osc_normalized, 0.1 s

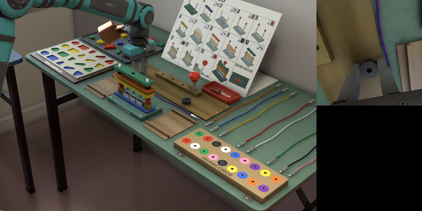R 804 171 15, 0 -1 -100, -100 -4 0, 28. Base. Camera -113 -1031 811, 55 65 -52, 77 -64 1

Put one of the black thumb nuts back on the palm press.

[0.000, 0.000, 0.103, 0.000, 0.000, 0.000, 0.73, 0.000, 0.000, 0.000]
